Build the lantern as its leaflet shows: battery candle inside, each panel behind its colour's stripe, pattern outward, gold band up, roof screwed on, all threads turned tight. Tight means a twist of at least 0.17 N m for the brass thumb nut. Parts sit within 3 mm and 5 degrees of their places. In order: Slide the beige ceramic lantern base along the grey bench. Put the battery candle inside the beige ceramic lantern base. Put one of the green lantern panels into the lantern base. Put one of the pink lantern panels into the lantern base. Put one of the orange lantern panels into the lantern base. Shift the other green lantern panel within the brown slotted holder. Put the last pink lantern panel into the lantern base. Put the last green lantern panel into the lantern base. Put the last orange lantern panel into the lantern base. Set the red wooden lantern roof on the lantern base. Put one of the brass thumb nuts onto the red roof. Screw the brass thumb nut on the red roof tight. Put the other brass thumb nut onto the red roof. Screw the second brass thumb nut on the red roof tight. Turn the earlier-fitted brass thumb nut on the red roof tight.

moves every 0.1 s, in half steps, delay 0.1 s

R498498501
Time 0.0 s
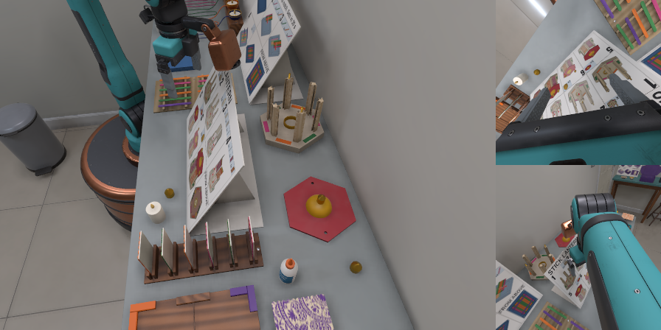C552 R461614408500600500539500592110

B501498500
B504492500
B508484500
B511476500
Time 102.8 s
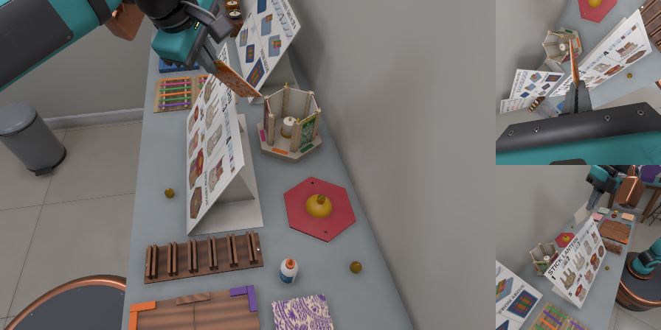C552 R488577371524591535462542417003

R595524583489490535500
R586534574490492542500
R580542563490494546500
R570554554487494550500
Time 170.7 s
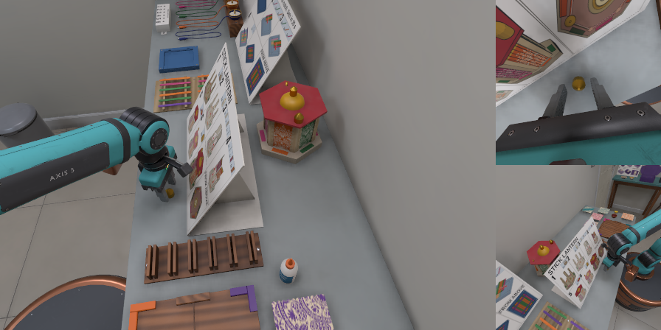C552 R445670362500600500479500402045

hold
hold
R498498498500500498460
R498498498500500498460
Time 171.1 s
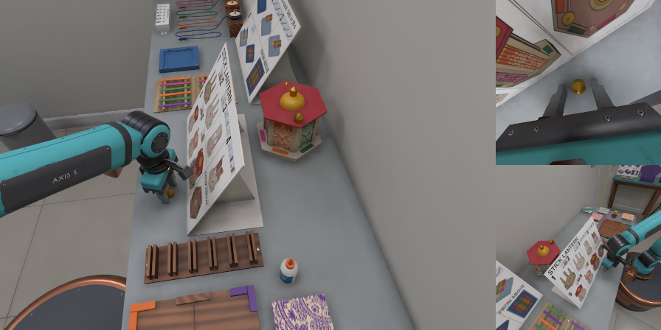C552 R445671362500600500479500402045

R498498498500500500463
hold
hold
hold
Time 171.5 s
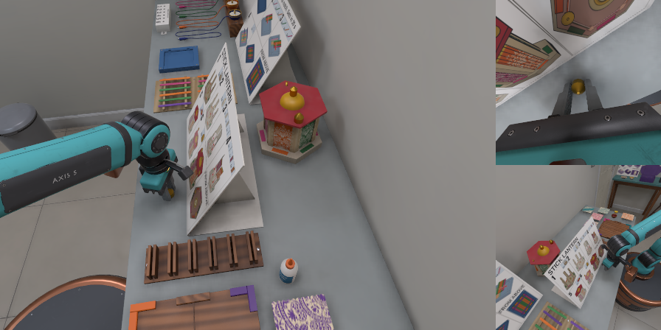C552 R445671362500600500479500402024

R498468500
R500436502502498498500
R506396509507494492500
R513374516510490490500
R526362528515486483500
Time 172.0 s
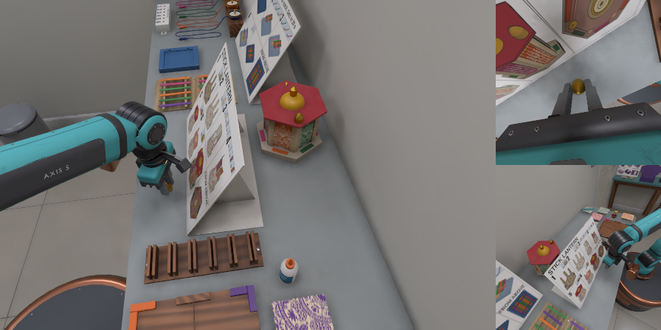C552 R445662362501600501481501402024

R537362536519484478500
R545366544522484474500
R552372550525484473500
R559380557523482470500
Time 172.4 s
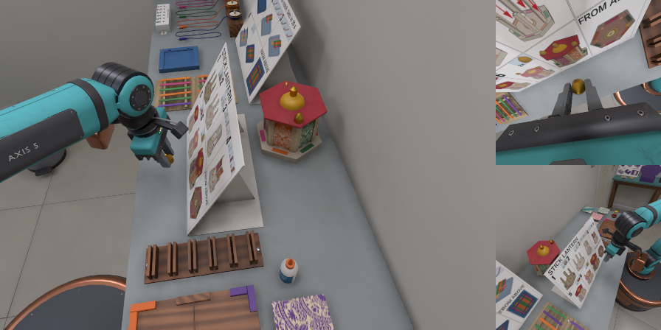C552 R451638368512599512491513401024

R567384562522480469500
R575390569522480470500
R581396575519480471500
R588404579514480471500
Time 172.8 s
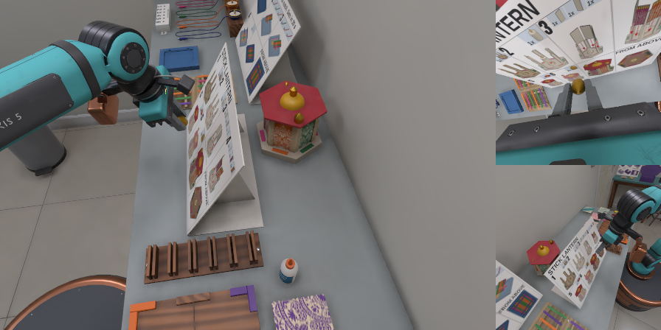C552 R463617379526592528506527404024

R594412585510478473500
R602424590504476476500
R610436593498476481500
R613454593491476489500
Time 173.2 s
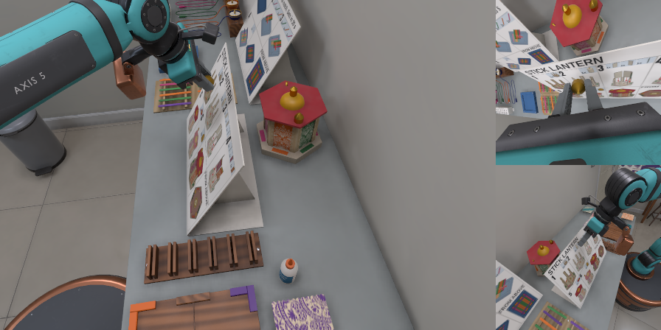C552 R480601394536585538524531408024

R614472592482476496500
R610494588475476503500
R606512583470476509500
R596530574468478516500
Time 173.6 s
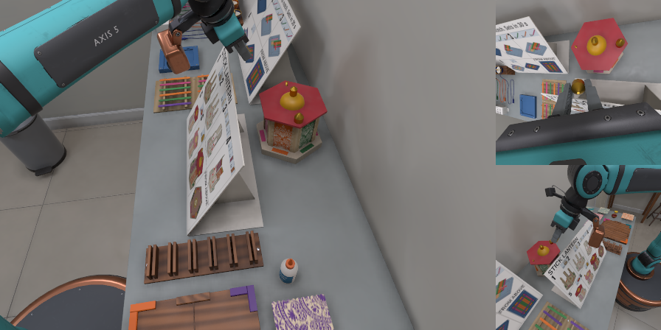C552 R501595411533588535539522410024

R586544566466480519500
R574558556465480522500
R565570548466480524500
R555586540466482526500
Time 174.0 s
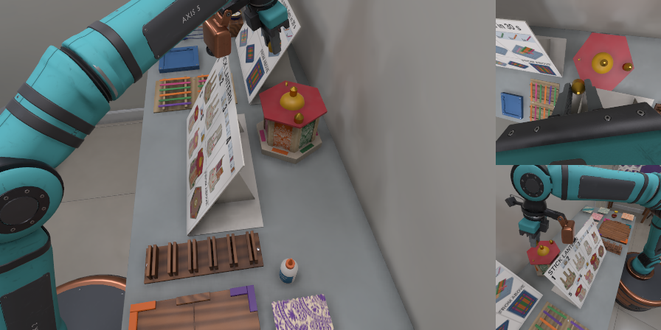C552 R517602423519596520549508413024

R545598530470484526500
R530594520478486519500
R516580509488488511500
R503548502494494505500
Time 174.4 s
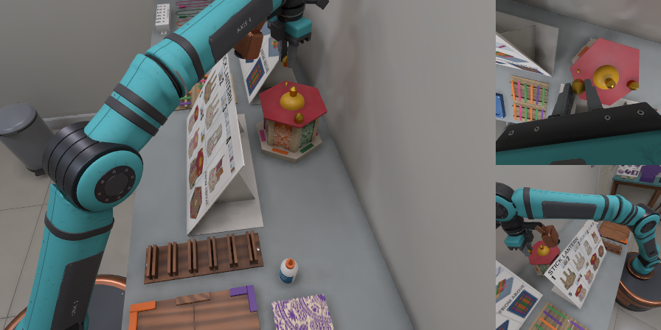C552 R527619430502600503558501419024

hold
R497504500
hold
hold
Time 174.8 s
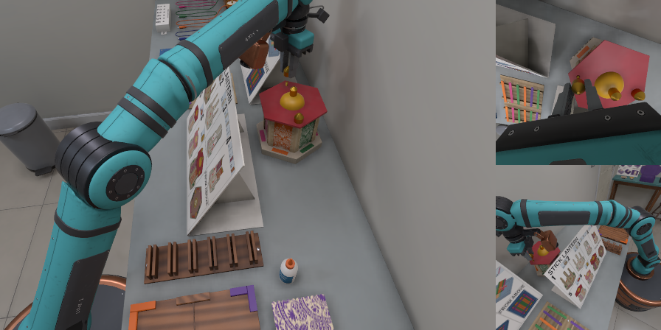C552 R527625430500600500560500420024

R498512499
R498528499
R498534499
R497528498
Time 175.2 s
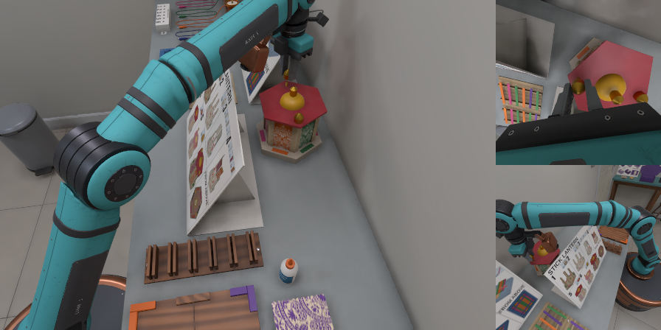C552 R528629430500600500560500420024

R497522498
R498518499
R498512499
hold
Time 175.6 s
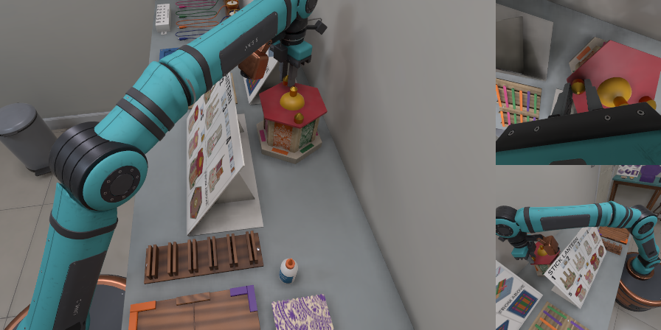C552 R527633430500600500560500420024

hold
R498498499500520500500
R498498499501546498500
R498498499501580498500
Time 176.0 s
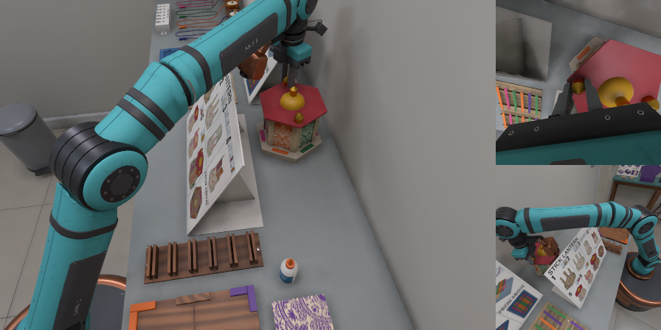C552 R527633431500600500555500416024

R499498497500604500500
R499498497500620500500
R499498498500624500500
R498498498500626500500
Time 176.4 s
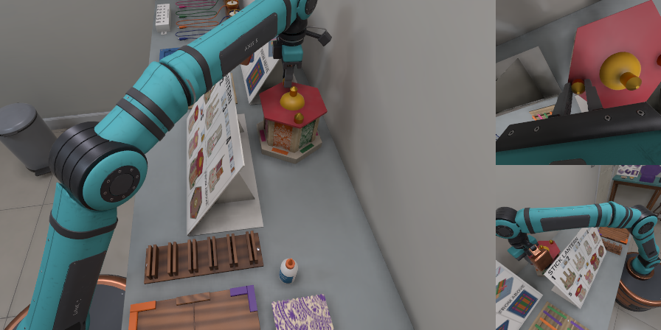C552 R527633431500600500494500400024

R498498498500626500500
R499498498500626500500
R499498498500618500500
R499498499500582500500
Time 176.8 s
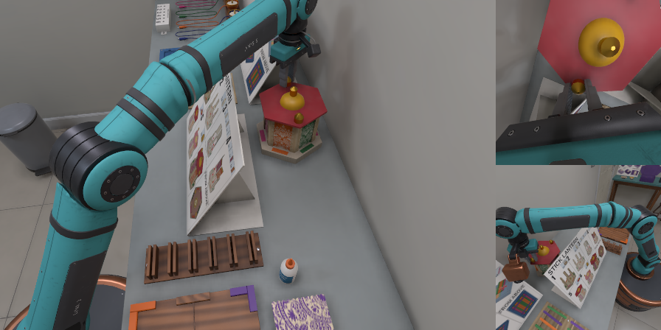C552 R527633431500600500425500434024

hold
R499498497
R499498497501502498500
hold
hold
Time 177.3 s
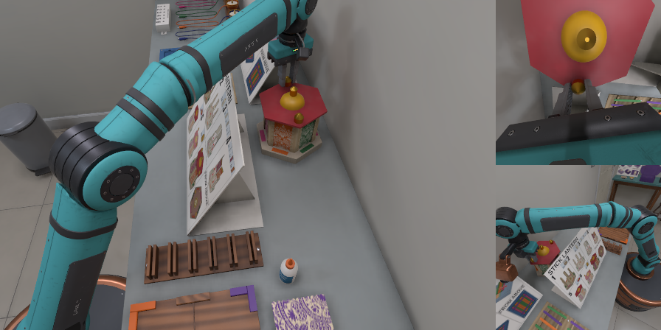C552 R527633431500600500410500455024

R499498497500478500510
R499498497498454499508
R499498497498420499500
R496496499501396498500
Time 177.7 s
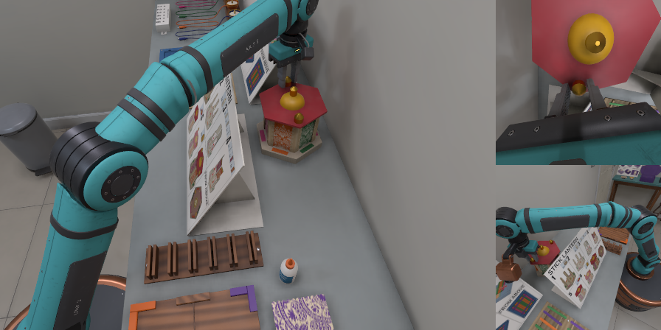C552 R528634430500600500419500441032

R496496499500380500500
R496496498500376500500
R497496499500376500500
R498496499500376500500
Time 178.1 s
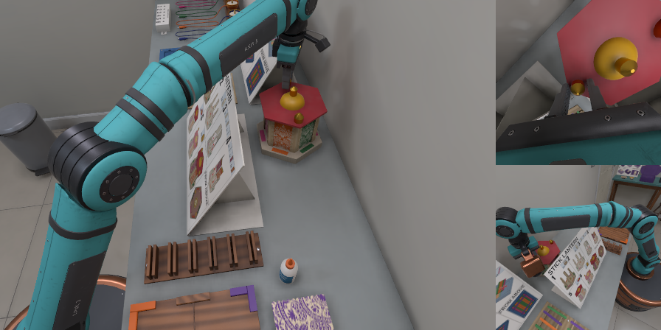C552 R528634430500600500480500402032

R498496498500376500500
R498496500498384500500
R498496499498420499500
R498498499498460499500
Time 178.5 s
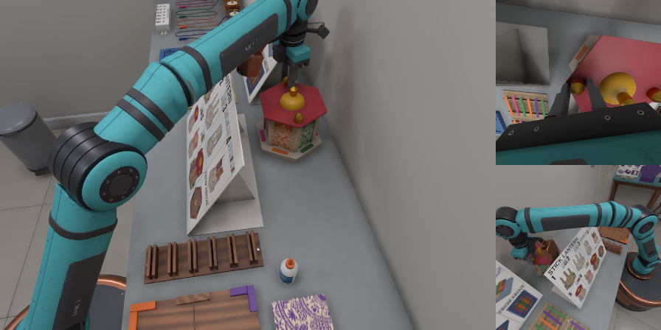C552 R528634430500600500553500415032

hold
hold
R496496499
hold
hold
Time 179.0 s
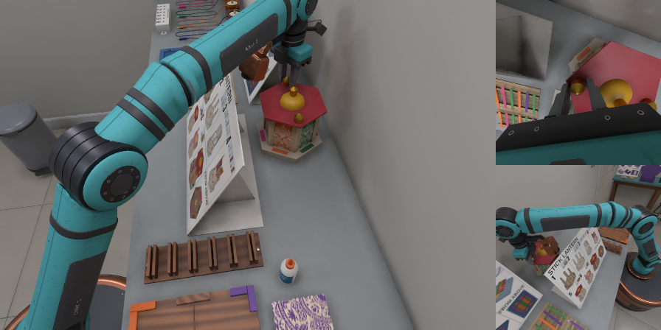C552 R528634430500600500561500421032

hold
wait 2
R497496498500522500484
R497496498501548498500
R497496498501582498500
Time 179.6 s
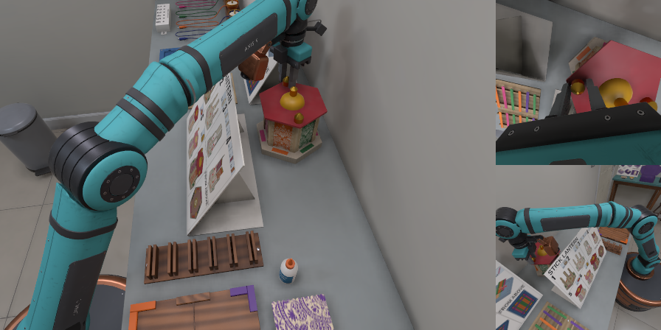C552 R527634430500600500558500419024

R497496498500604500500
R497496497500620500500
R499496498502624500500
R498496498502626500500
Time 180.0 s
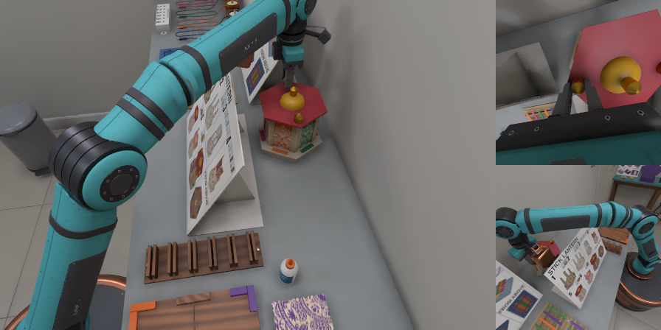C552 R527634431500600500504500400024

R497496496502626500500
R499496496502626499500
R498496497502618499500
R497496497500582500500
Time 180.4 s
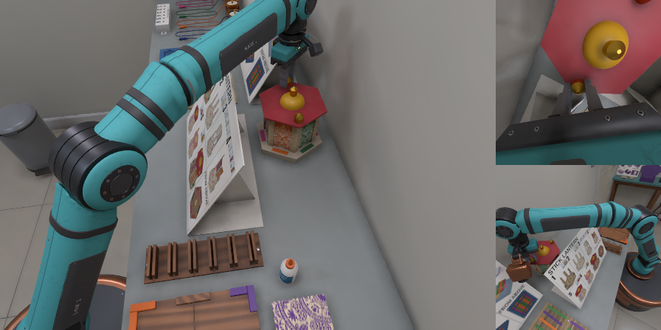C552 R527634431500600500432500427024

hold
hold
hold
hold
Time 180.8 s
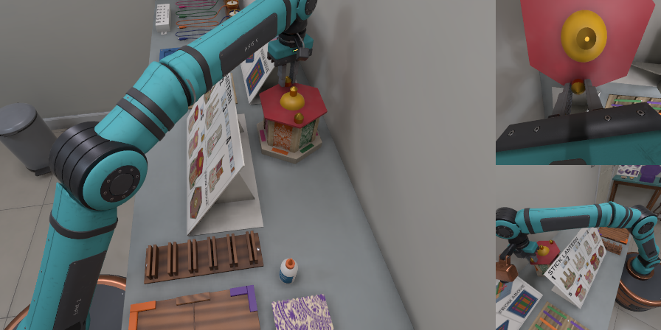C552 R527634431500600500410500455024

R497496496500480500510
R497496496500454500508
R497496496500420500500
R498496499500394500500
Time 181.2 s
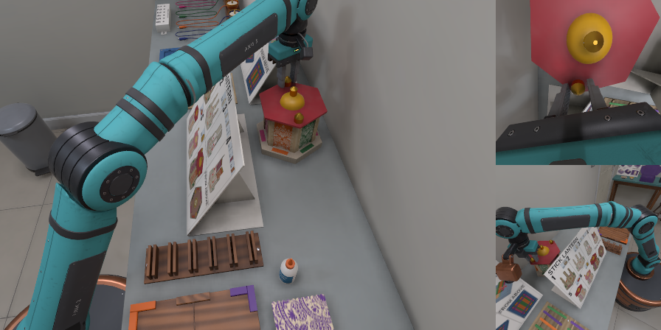C552 R527634430500600500419500441032

R498496499500380500500
R497496500500376500500
R497496499499376498500
R498496499499376498500
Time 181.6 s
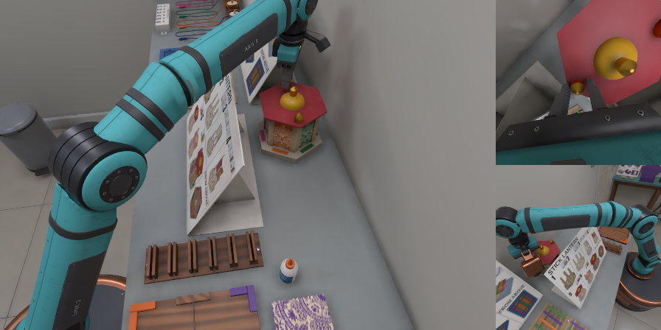C552 R528633430500600500480500402032

R498496498500376500500
R496498498498384500500
R496498499498420499500
hold
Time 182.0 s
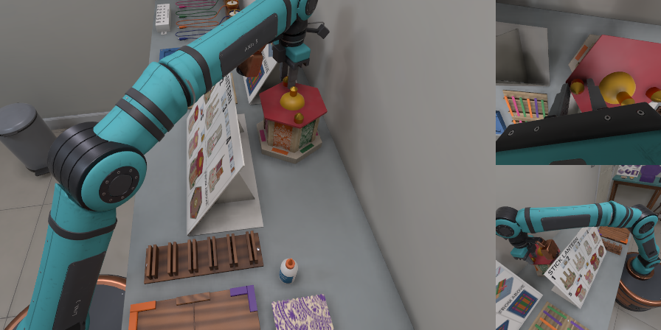C552 R528634430500600500553500415032

R498496499500490500500
R498496499
hold
R497496500500504500484
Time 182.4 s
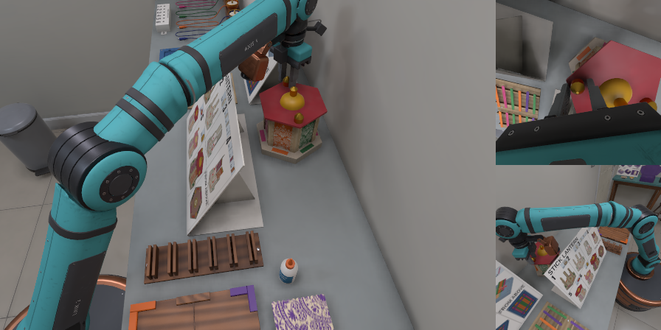C552 R528634430500600500561500421032

R497496500500522500500
R498498499500546500500
R498498499500580500500
R498498499500604500500
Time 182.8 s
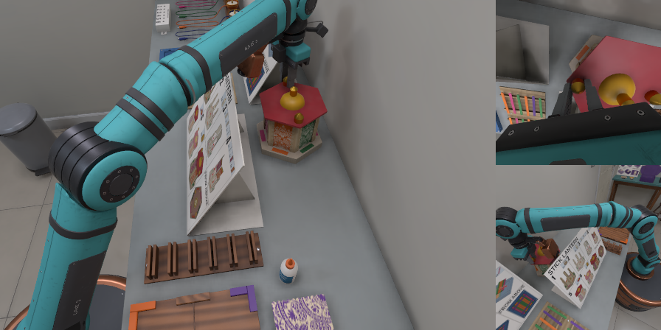C552 R527633430500600500546500411024

R499498497500620500490
R498498498500624500500
R498498496500624500500
R497498496500624500500
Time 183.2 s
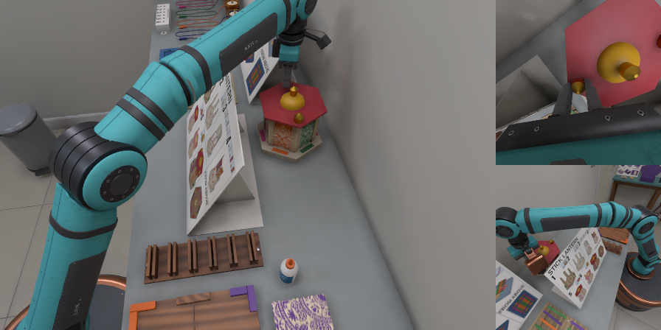C552 R527633431500600500474500403024

R499496496500624500500
R498496497500618500500
R499496496500582500500
hold
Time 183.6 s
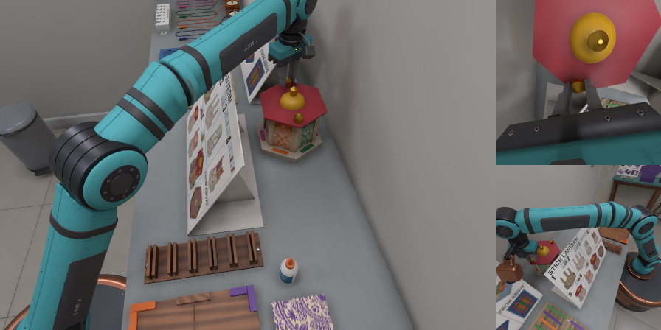C552 R527633431500600500415500447024

hold
R497496496500502500500
hold
hold
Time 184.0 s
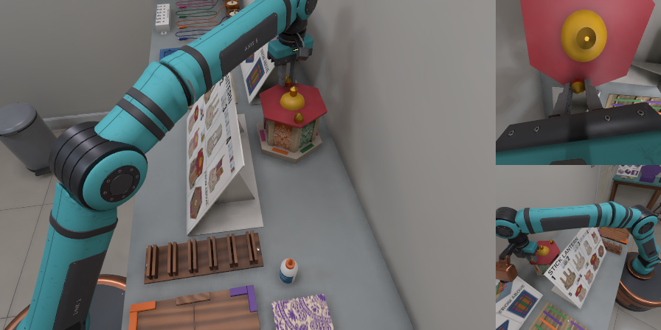C552 R527633431500600500410500456024

R498496495498478499510
R498496495498452499508
R497496496500418500500
R496498500500394500500
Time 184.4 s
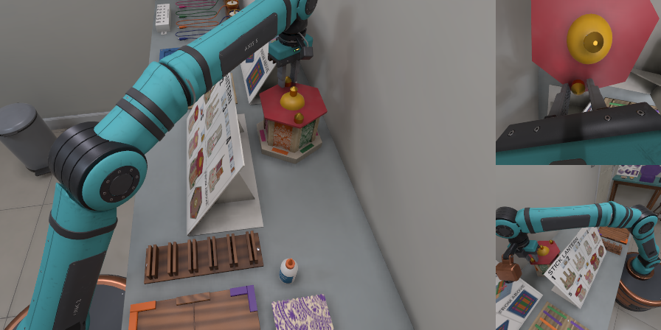C552 R528633430500600500419500441032

R497498500500380500500
R497498500500376500500
R497496499500376500500
R498496499500376500500
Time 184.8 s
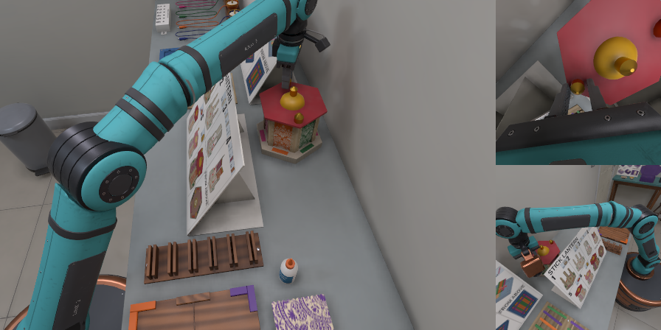C552 R527634430500600500481500402032

R498496498498376498500
R498496498498384500500
R496498499498420499500
R498498499500462500500
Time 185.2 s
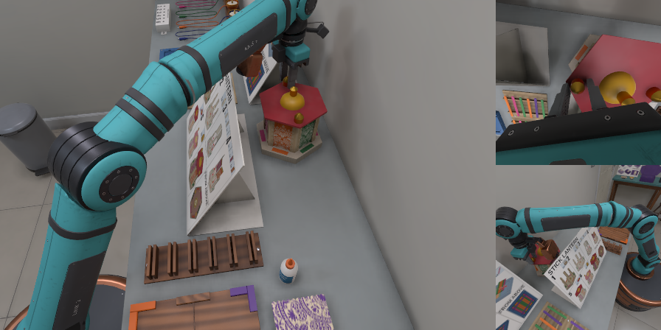C552 R527633430500600500553500415032

hold
hold
hold
R496496499
hold
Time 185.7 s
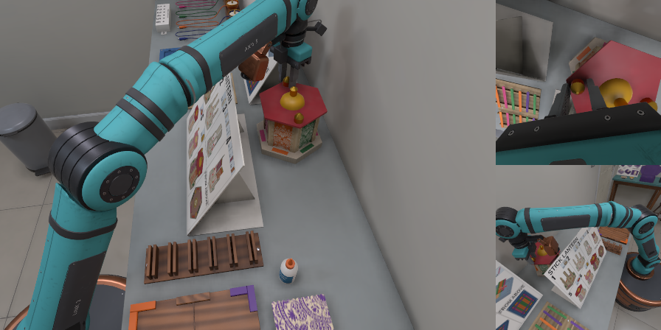C552 R528634430500600500560500420032

R496496499500512500484
R498496499500532500500
R498496499500562500500
R498496499500592500500
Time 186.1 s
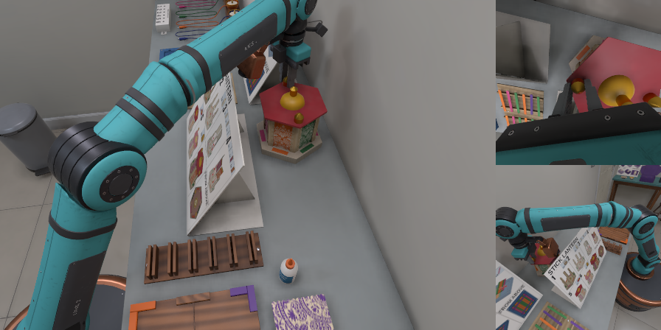C552 R527634430500600500551500414024

R499496497500614500500
R499496497500622500490
R498496498500624500500
R498496496500624500500
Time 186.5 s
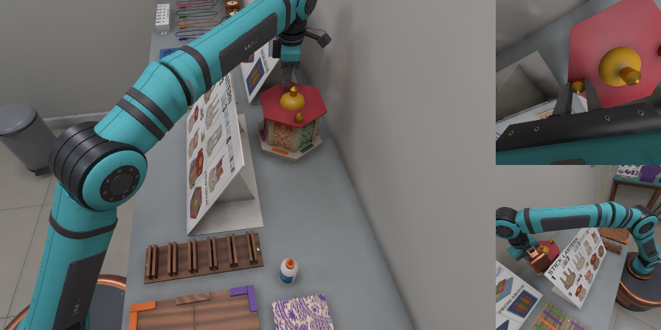C552 R527634431500600500484500401023

R499496496500626500500
R498496496500626500500
R499496496500602500500
R498496496501560498500
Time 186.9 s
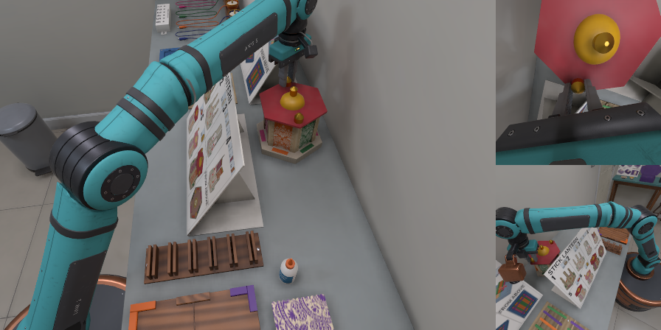C552 R527634431500600500419500441023

hold
hold
R498496495498500499500
hold
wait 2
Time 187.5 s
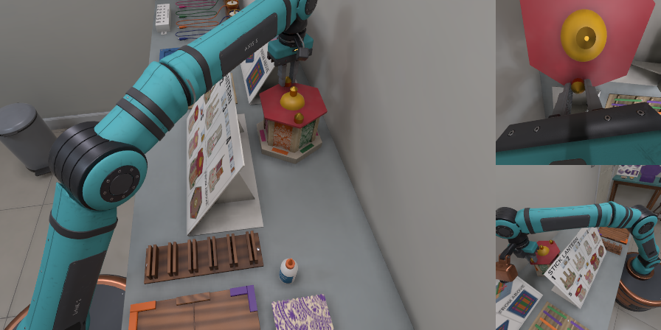C552 R527634431500600500410500456023

R498496495498478499510
R498496495498452499509
R497496496498418499500
R496498499500396500500
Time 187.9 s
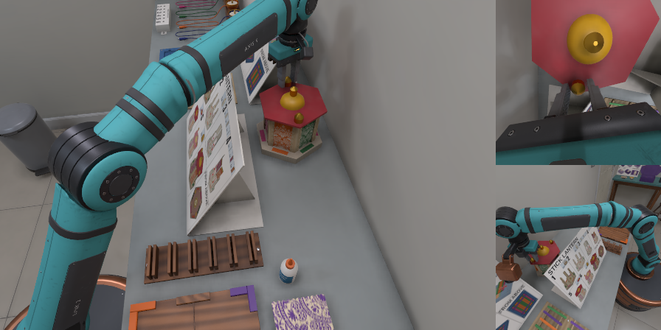C552 R528633430500600500420500441032

R497498500500382500500
R499496498500378500500
R499496498500376500500
R497496499498376501500
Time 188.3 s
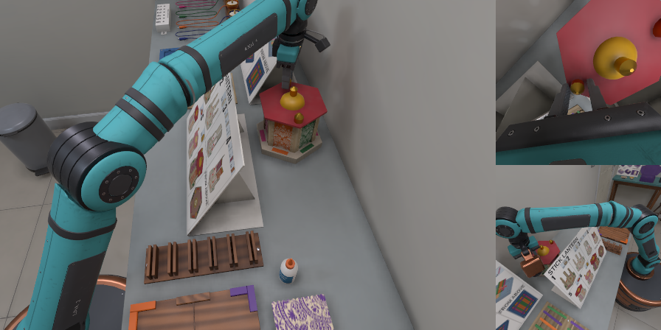C552 R528633430500600500480501402032

R496498498498376500500
R496498500498382500500
R496498499500418500500
R498496499
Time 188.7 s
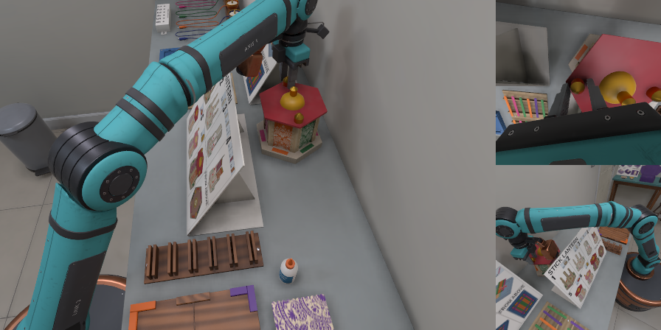C552 R527634430500600500553500415032

hold
hold
hold
R496496499501522498484
R496496499501548498500
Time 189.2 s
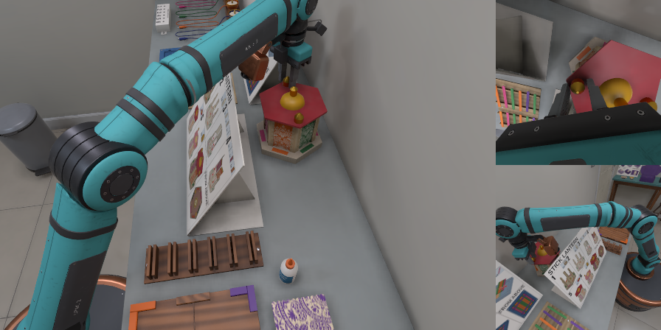C552 R528633430500600500560500420032

R497496498500580500500
R497496498500604500500
R497496497500620500500
R499496498500626500500
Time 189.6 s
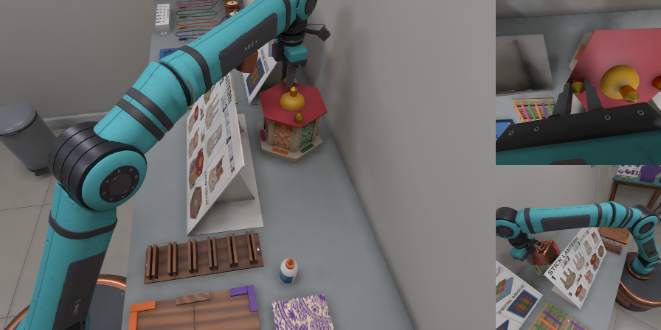C552 R527634431500600500523500403024

R498496498500626500490
R497496496500626500500
R499496496500624500500
R498496497500618500500
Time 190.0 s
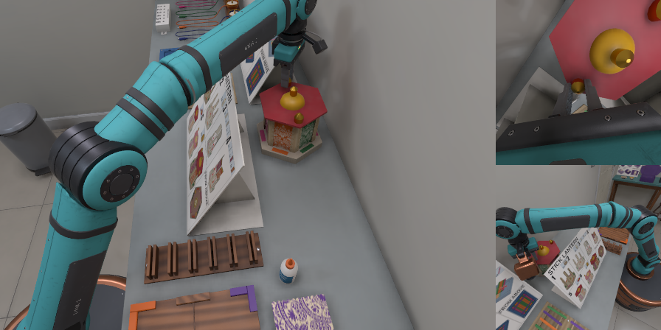C552 R527634431500600500447500415023

R497496494500582500500
hold
hold
R497496496500502500500
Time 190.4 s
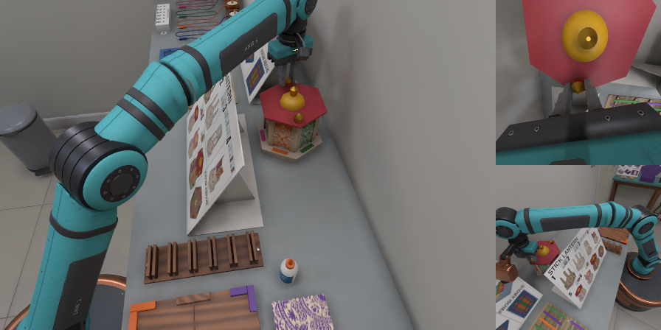C552 R528634431500600500411500455023

hold
hold
R498496495500478500510
R498496495500454500509
R497496496500420500500
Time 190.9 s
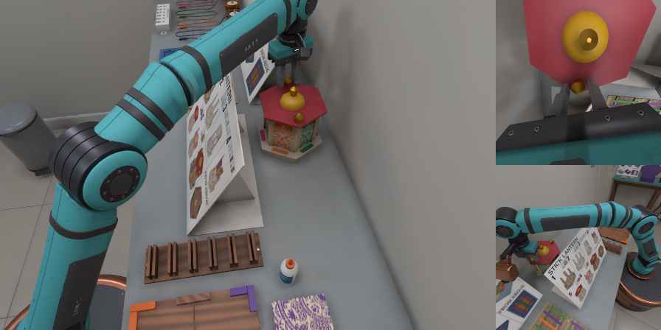C552 R528634430500600500414500449033

R496498499498396499500
R497498500498380499500
R497496500499376498500
R497496499500376500500
